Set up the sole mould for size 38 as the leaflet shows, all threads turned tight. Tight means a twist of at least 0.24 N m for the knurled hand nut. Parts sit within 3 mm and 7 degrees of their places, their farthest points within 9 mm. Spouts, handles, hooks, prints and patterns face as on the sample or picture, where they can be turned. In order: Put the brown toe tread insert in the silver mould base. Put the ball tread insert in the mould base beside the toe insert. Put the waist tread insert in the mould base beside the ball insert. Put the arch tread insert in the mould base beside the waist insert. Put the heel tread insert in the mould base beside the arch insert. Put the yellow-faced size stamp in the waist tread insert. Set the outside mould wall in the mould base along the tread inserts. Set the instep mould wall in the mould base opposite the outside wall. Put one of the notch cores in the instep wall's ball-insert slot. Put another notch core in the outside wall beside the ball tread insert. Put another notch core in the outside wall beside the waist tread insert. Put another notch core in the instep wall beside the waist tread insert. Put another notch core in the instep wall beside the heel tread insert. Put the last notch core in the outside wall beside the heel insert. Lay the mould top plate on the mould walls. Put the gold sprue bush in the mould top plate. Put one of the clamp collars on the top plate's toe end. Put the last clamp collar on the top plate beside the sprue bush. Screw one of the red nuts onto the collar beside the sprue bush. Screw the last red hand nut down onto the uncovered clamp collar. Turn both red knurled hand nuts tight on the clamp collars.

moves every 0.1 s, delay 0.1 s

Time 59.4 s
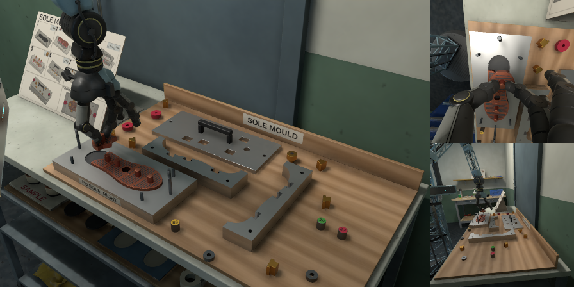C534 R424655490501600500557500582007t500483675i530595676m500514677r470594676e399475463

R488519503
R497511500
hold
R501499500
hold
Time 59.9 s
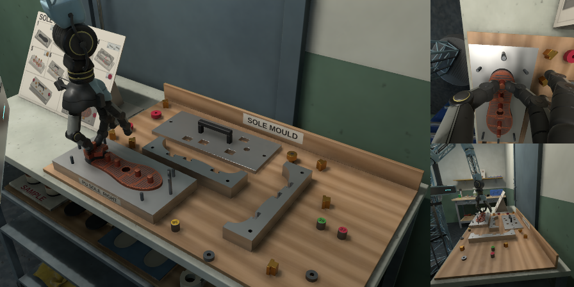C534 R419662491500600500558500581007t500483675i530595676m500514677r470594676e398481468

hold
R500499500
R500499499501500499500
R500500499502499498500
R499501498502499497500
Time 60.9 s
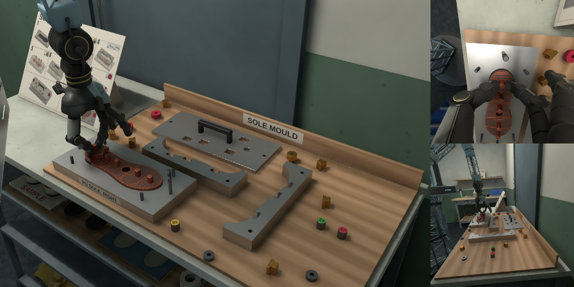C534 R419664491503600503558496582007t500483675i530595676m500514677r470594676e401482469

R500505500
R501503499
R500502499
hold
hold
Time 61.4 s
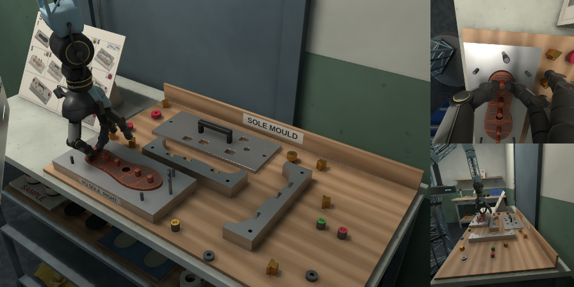C534 R419667491503600503558496582007t500483675i530595676m500514677r470594676e403484470

hold
R501500500t500517493m500474488
Rt500506498m500491497
R500500500t500499500m500499500
Rm500500499
Rt500499499m500500499
R500498500m500500499
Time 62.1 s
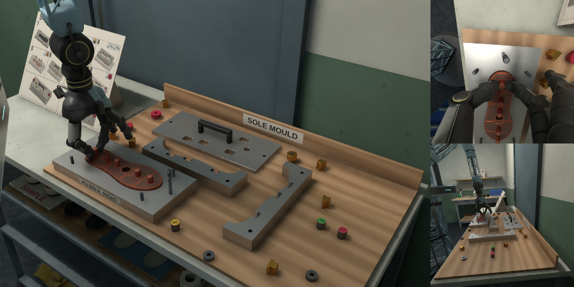C534 R419667491503600503558496582010t500482675i530595676m500516678r470594676e403484470

R500490499t500497500m500502500
R501481498500502500500t500492501i500510495m500507500r500510495
R509475490500510500500t500488501i500517491m500511500r500517491
R519474480500520500500t500488500i500517490m500512500r500517490
R528478470499529501500t500492500i500516489r500516489
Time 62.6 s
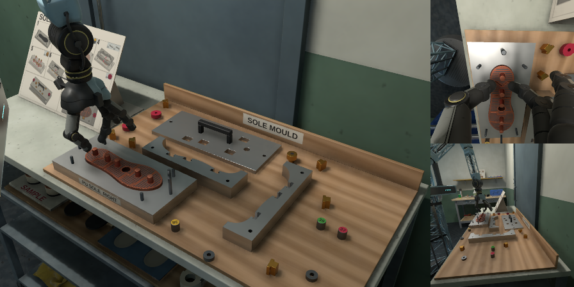C534 R421659489503600503565496576028t500473676i530607670m500524678r470607670e400479466

R533483465499535501500i500514489r500514490
R535487463499537501500i500511492r500510492
R536490463500538500500r500506495e514492488
R536491463500538500500i500503498e514494490
R535491462499538501500r500505496
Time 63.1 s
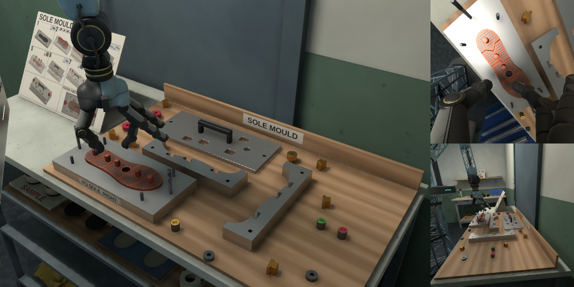C534 R438651471503600501597497523040t500467676i530624657m500530678r470621661e406471457

R536491463499537501500
R536491463500537500500r500503497
R535491463500537500500
R535491462500537500500
R535492462499537500500e511503500
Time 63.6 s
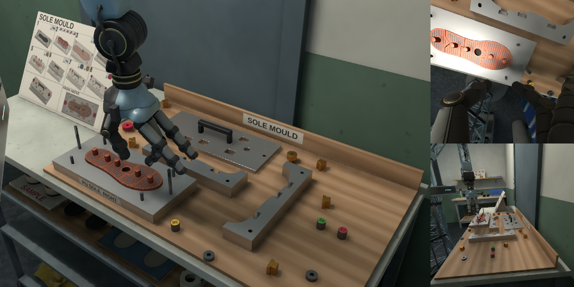C534 R457646452501600500590499457040t500467676i530624658m500530678r470625657e415468451

R535493463499537500500e511505502
R534494465500536500500e514507503
R532497467500534500500
R526502473500527500500
R517506482499518500500
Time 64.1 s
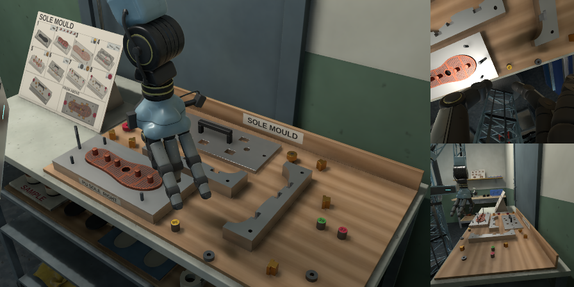C534 R474643433500600500547500412040t500467676i530624658m500531678r470625657e423471451

R509504491499509499500
R503502497
hold
hold
hold
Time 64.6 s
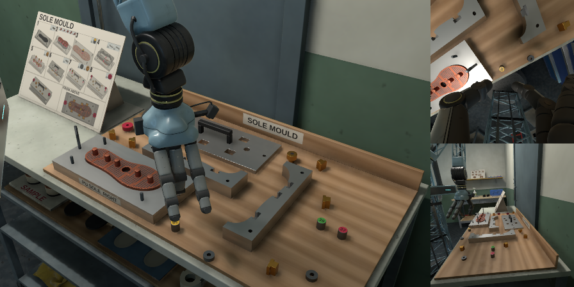C534 R477645430500600500536499407040t500467676i530624658m500531678r470625657e428473452

R500504500e500505499
R500512500e500512499
R500521500e501521500
R500526500e504525501
R500525500e504524501
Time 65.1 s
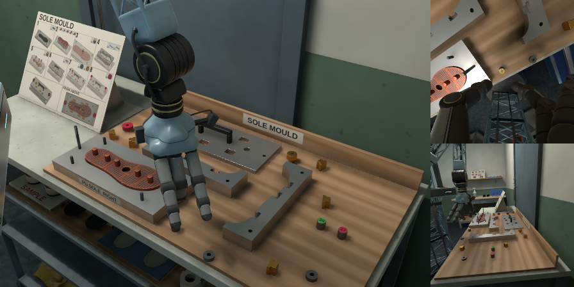C534 R477651430500600499536499407040t500467676i530624658m500531678r470625657e428478452

R500523500e503522500
R500520500e500521499
R499520499e499521499
R500518500e497520499
R500513500e494516499
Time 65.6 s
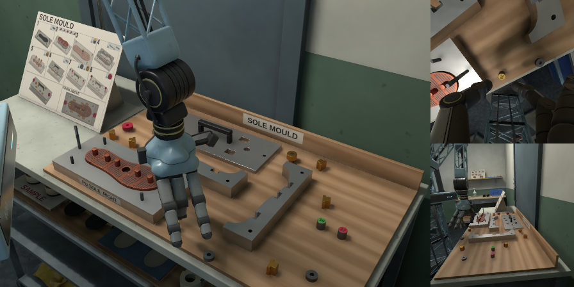C534 R477663430500600499536499407040t500467676i530624658m500531678r470625657e429489452

Re495508499
hold
hold
hold
hold
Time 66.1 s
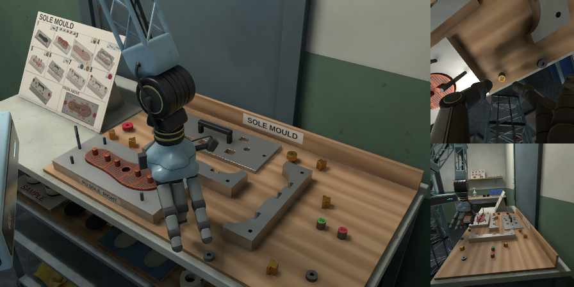C534 R477665430500600500536499407040t500467676i530624658m500531678r470625657e427493452

R500507499t500502500m500498500
R500514499501500500500t500505500m500495500
R500519500
R500518500t500505500m500495500
R499513500t500505500m500495500e510511506
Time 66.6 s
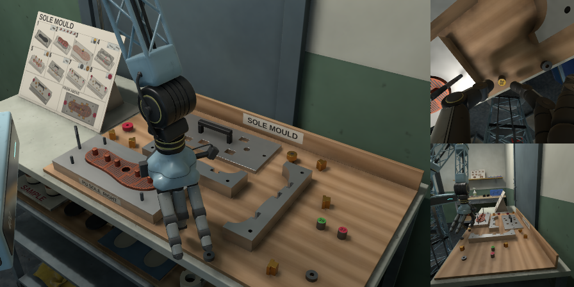C534 R477671430500600500536500407032t500471676i530624658m500526678r470625657e432496452

R500508500t500504500m500495500e505507505
R500504499t500504500m500495500e502504502
Rt500504500m500495500e502501500
Rt500504500m500495500
Rt500504500m500495500
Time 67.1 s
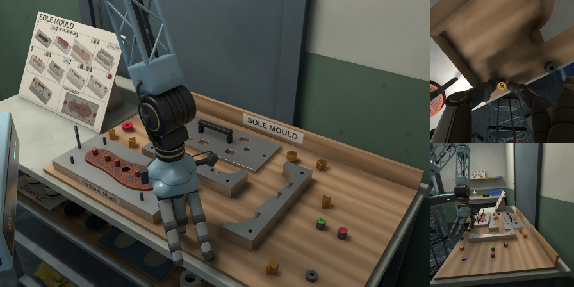C534 R477674430500600500536500407019t500477676i530624658m500519678r470625657e436499454

R500500500t500500501m500499500
Rt500502499i500499500m500495498r500498502
Rt500506498i500496503m500491496r500493506
Rt500508497i500492506m500489495r500493506
Rt500507497i500493506m500490496r500492506
Rt500508497i500495504m500489496r500492506
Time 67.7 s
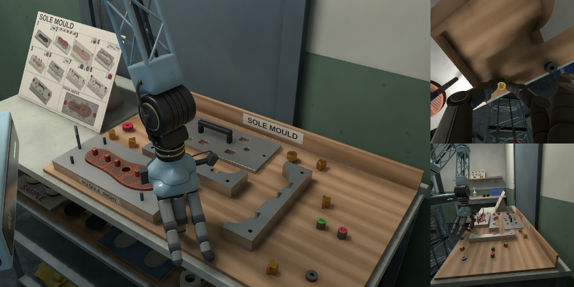C534 R477674430500600500536500407015t500478676i530615665m500517677r470620661e436499454

R500498500i500497502r500492506
R500490500r500492505
R499480500i500498501r500492505
R497467503500495500500i500498501r500492505
R494459507500489500500i500496502r500492505
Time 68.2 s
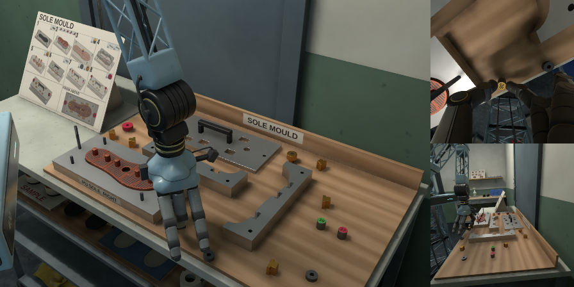C534 R477670430500600500536500407015t500479675i530609670m500517677r470607670e433496452

R489459515500478500500i500495503r500493504
R483465521499468501500i500495503e457475484
R481476525499463501500i500495503e465482487
R480486526500461500500e476487489
R480493526500461500500i500498501r500498501e485490490
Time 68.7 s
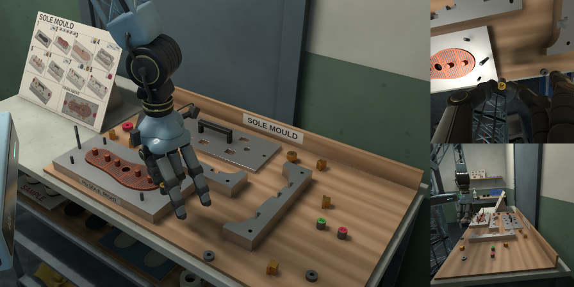C534 R472653437500600500566500425015t500479675i530603673m500517677r470599675e413483443

R480497525500462500500e490492491
R480500525500462501500e493495493
R480501526500462501500e495497495
R481501526500462500500e495497496
R480501526501462500500e496497497
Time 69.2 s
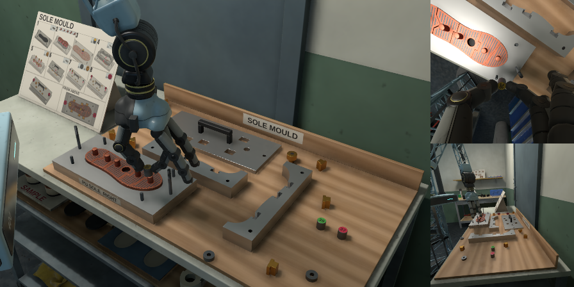C534 R461650450500600500599500484015t500479675i530600674m500517677r470597676e407479440

R480502525501462501500e498498498
R480503525500462501500
R480506525500462500500
R480508526501462500500
R481514524501462500500
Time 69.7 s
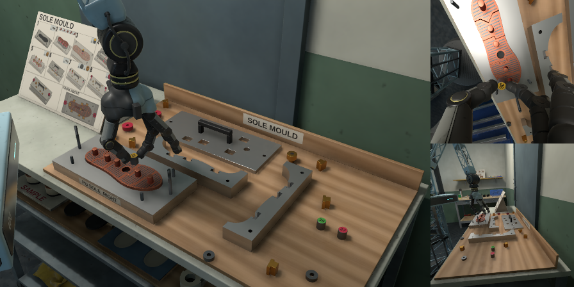C534 R451652463500600499586500551015t500479675i530600674m500517677r470597676e405479440

R483520522500465501500
R487523516500476501500
R493521510501487500500
R497513502
hold
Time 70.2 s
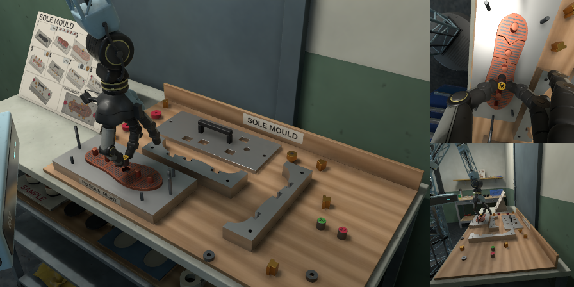C534 R443661474500600499546500589015t500479675i530600674m500517677r470597676e410484447

hold
hold
hold
R500502500
R500504499501499501500
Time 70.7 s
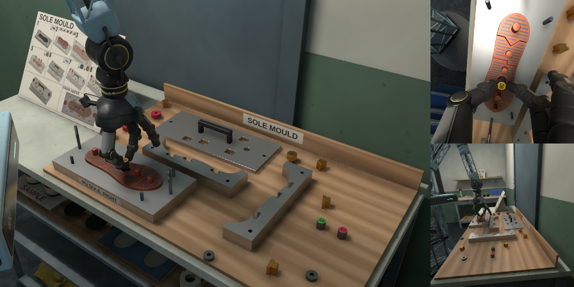C534 R442663475501600500544499590015t500479675i530600674m500517677r470597676e412485447

R501504499
R501503499
R499503500
R499504500
R501504500
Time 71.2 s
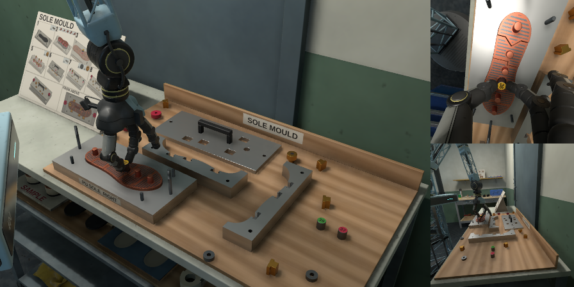C534 R442665474500600501543499590015t500479675i530600674m500517677r470597676e415486448

R501505500
hold
hold
hold
hold
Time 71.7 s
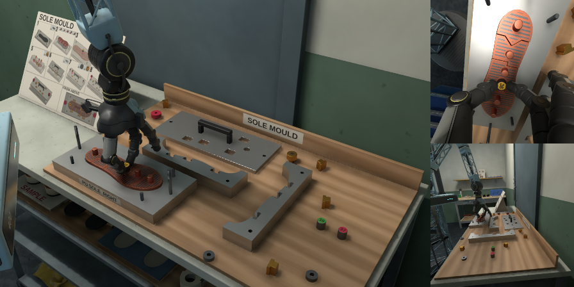C534 R442667475500600501543499590015t500479675i530600674m500517677r470597676e416487449

R500501499t500504499i500499500m500495499
Rt500501500i500499500m500499500
Rt500499500i500501500m500500499
Ri500501500m500500499
Rt500498500m500500499
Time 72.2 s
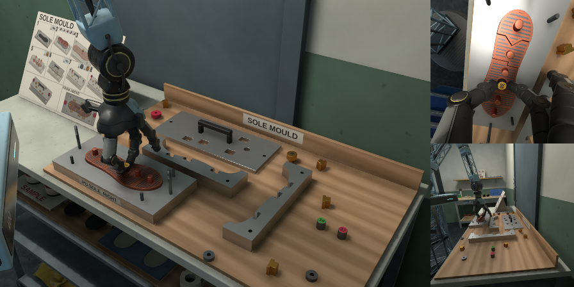C534 R442667474500600501543499590017t500479675i530600674m500519678r470597676e416487449

R500499500t500497500m500501500
R500493500t500494500m500504500
R500487500i500503498r500503498
R500484500t500497500i500512492m500504500r500515491
R500485500i500514491r500520488
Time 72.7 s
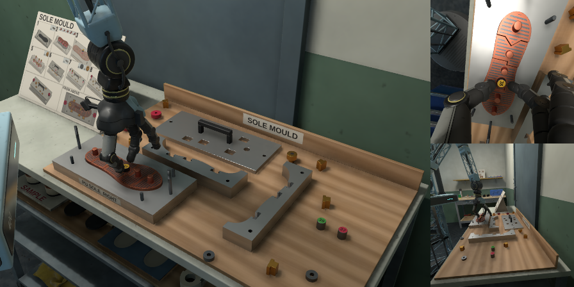C534 R442665475500600501543499590023t500475675i530600674m500521678r470597676e415486447

R500491500i500515490m500502500r500516489
Ri500513490r500513490
Ri500509492r500505496
R500500500r500504497
R500498500t500497500i500503497m500503500r500505496
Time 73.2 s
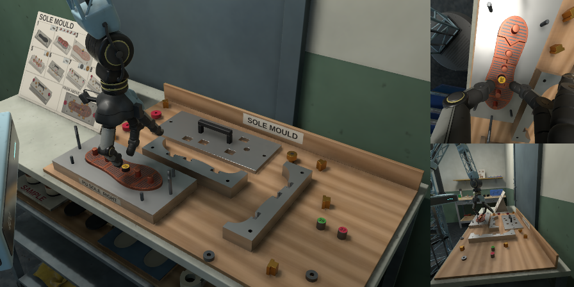C534 R442660474500600501543499590029t500473675i530620661m500525678r470619662e412483445

R500490500t500494500i500503497m500506500r500505496
R504481499500502500500t500491500i500503497m500509500
R518477494500510500500t500489500i500503497m500511500e489489487
R534479489500519500500t500490500m500509500e497493490
R549486485499526500500i500505496
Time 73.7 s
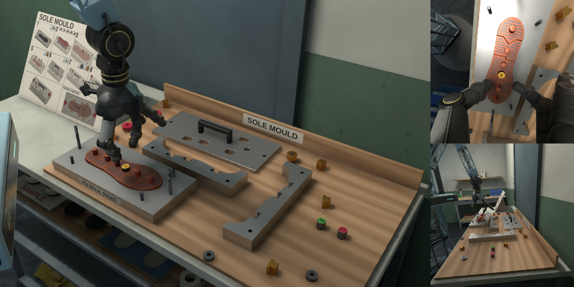C534 R445654474500600501548499588045t500465675i530616664m500534678r470624657e408480440

R558493482499530500500
R562497481500533500500i500506495
R563499481500533499500i500505496
R563499481499533499500i500505496
R563499481499533500500
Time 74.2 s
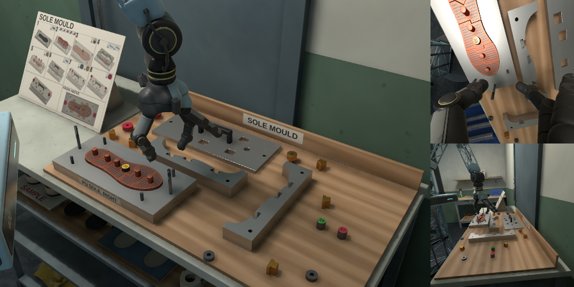C534 R471650466500600501583500556057t500459675i530621661m500539678r470625657e417482441

R563500481500534500500e524519515
R563500480500534499500i500502498
R562499480499533499500
R563500481499533499500
R562504481500532499500
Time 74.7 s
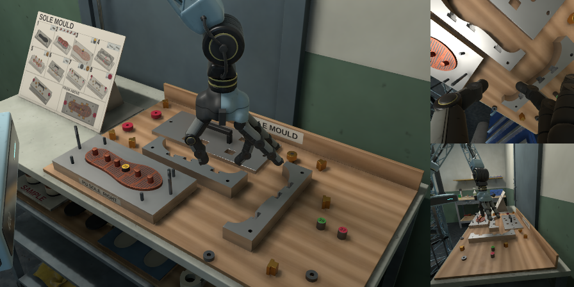C534 R506649455500600500600500494057t500458675i530623659m500539678r470625657e431492448

R557510482500530499500
R548521485500525499500e534534514
R537530489500519499500e532535513
R522531493500511499500e524528509
R509525496500505499500e515518504
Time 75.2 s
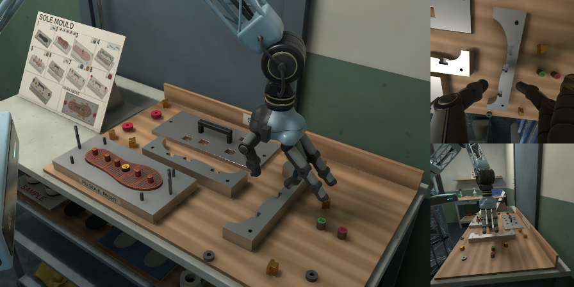C534 R533657446499600499585500447057t500458675i530623659m500539678r470625657e449509456

R501514499e506508502
Re502502500
hold
hold
R500507500t500501500i500502498m500499500
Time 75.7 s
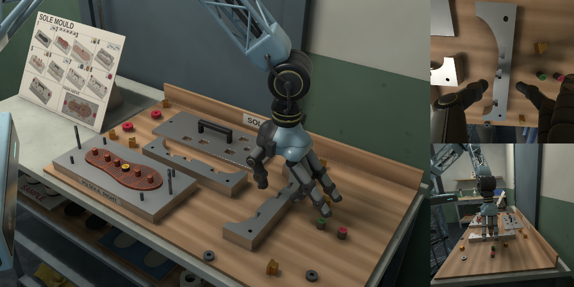C534 R535664446500600499583500444057t500458675i530623659m500539678r470625657e453514457

R500514500t500504500m500495500
R500519499501500500500
R500517500t500504500m500495500
R499514500t500504500m500495500
R500509500500500499500t500504500m500495500
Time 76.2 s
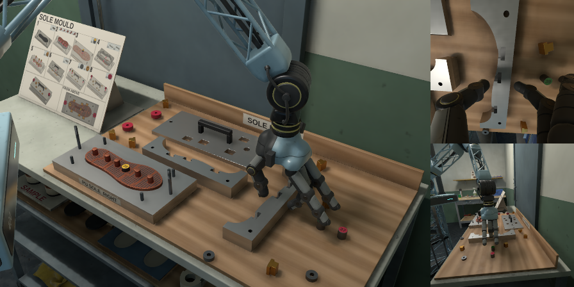C534 R535671446500600500583500444050t500462675i530622659m500534678r470625657e456517457

Rt500504500m500495500
Rt500504500m500495500
Rt500504500m500496500
R500500500t500504500m500496500
Rt500504500m500495500
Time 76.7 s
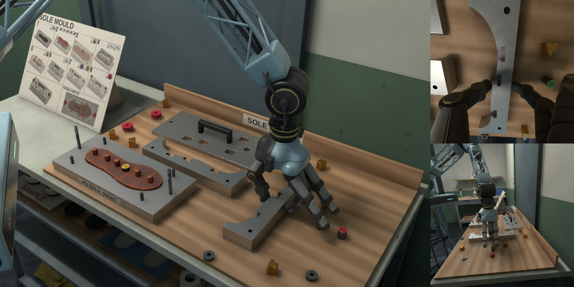C534 R535673446501600500583500444036t500468675i530622659m500527678r470625657e457518457

Rt500500501m500499500
Rt500508498i500500499m500487496r500497503
Rt500517494i500497502m500474489r500493506
Rt500524491i500494505m500466484r500493506
Ri500494505m500467485r500492506
R500498500t500524492i500495503m500466485r500492506
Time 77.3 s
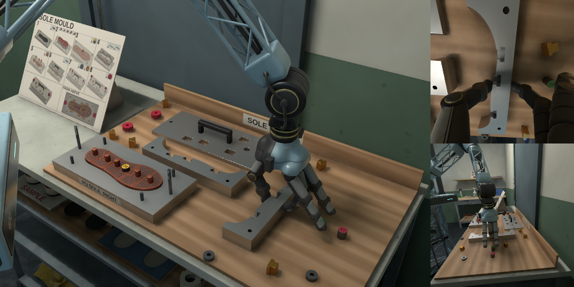C534 R535673446501600500583500444031t500470675i530614666m500524677r470618662e457518457

R500490500i500496503r500492506e494496502
R499479500i500496502r500492505
R496466500500502500500i500494503r500492505
R491454501500504500500i500496502m500465484r500493504
R481453503500508500500i500493504r500493504
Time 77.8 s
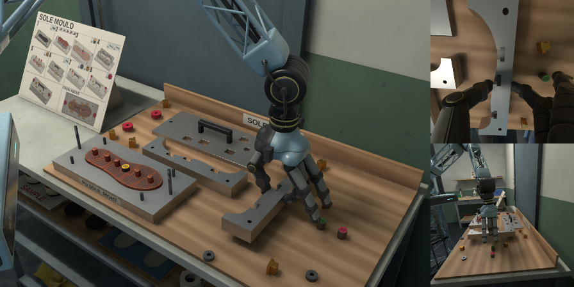C534 R534665446501600500582499442031t500471676i530606671m500525678r470606671e453515457

R472457505500512501500i500493504r500494503e463474502
R462467507500516501500
R457473509500519501500i500496502r500496502
R452479509500521500500r500496502
R450482509500522501500
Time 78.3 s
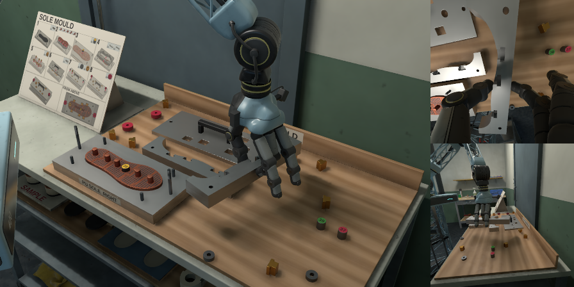C534 R517648449501600500564500423031t500471676i530598675m500525678r470598675e434501457

R448486510500522501500i500498501r500497501e453487505
R448486510500522501500e452489504
R447486510500522501500e450489501
R448485509500522501500e452486495
R448486509500522501500e460480482
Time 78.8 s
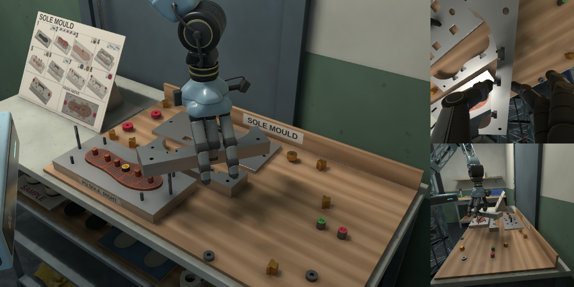C534 R491642454501600500529500404031t500471676i530597676m500525678r470595676e409493458

R449486510500522500500e468472468
R449486509500522500500e475470461
R449485509500522501500e478472459
R450486509500521501500e480476460
R452487509500521500500e482479461
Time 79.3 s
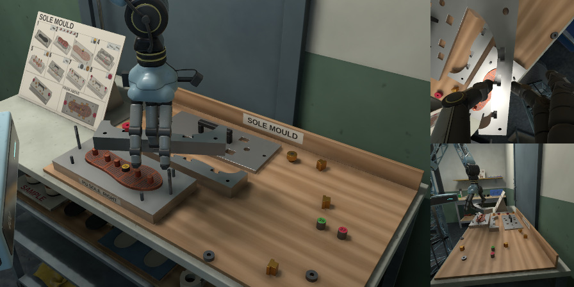C534 R465636459500600500490500401031t500471676i530597676m500525678r470595676e392480444

R454488509500520500500e486482463
R454491509500520501500e489484467
R456499508500519501500e489492480
R459510508500518500500e486501497
R465521506500515500500e484511516
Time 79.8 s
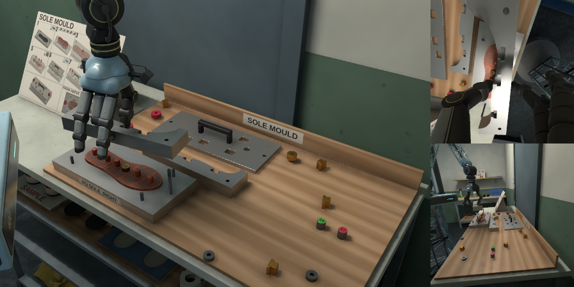C534 R441635464500600500456500410031t500471676i530597676m500525678r470595676e384471428

R474529505501512500500e491517527
R484534502501508500500e503519532
R491536501501504500500e515520531
R496532500501502501500e520518527
R498526499e521516521
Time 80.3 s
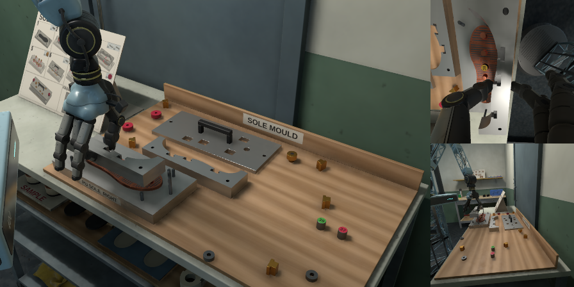C534 R431653466501600500442500418031t500471676i530597676m500525678r470595676e381479442

R500515499e516510512
R500504499e508504503
Re501499498
R500495499500500499500
hold
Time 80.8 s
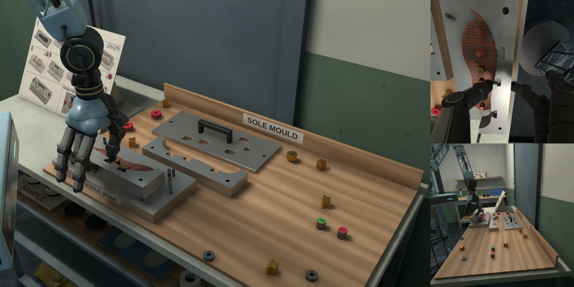C534 R430659466500600500442500419031t500471676i530597676m500525678r470595676e387484449

hold
R500497499
R500498499500501499500
R499498499499501498500
R499498499
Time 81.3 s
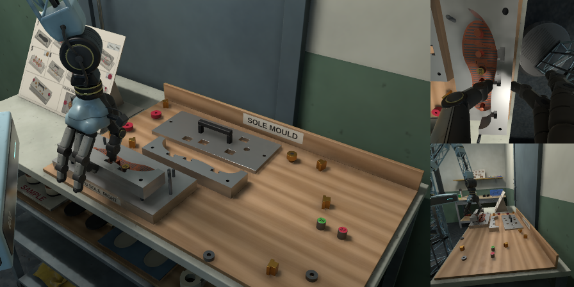C534 R431659466501600499441500419031t500471676i530597676m500525678r470595676e386484450

hold
R501499499
R501500500
R500501500
R499501500
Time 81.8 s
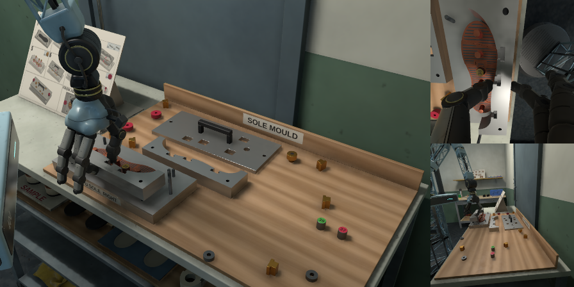C534 R431660466502600499441500419031t500471676i530597676m500525678r470595676e385485451

R500503499
R500505499
R500507499
R500508499t500524490i500499500m500466485
R500508500
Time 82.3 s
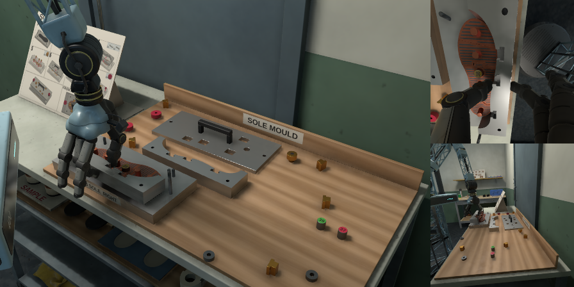C534 R430664466502600498441500419031t500470676i530596676m500524677r470595676e387487453

R500506500
R500507500
R500506500
R500502500
R500498500
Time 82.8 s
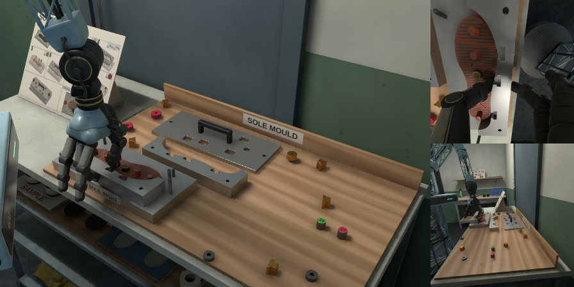C534 R430666465502600499441500419030t500471675i530595676m500524677r470595676e390488455

R500497500
hold
hold
R500501500500500500500t500517494i500499500m500474490
R500502500t500506498m500491497
Rt500499500i500501500m500500501
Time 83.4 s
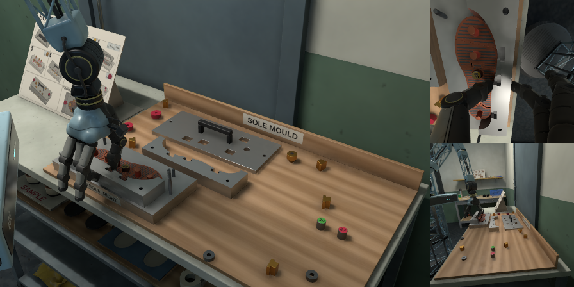C534 R430666465502600498441500419031t500471675i530595676m500525677r470595676e390488455

Ri500501500
Rt500499500m500501500
R500498500t500499500
R500490500t500497500m500502499
R501481500t500494500i500509495m500507499r500510495
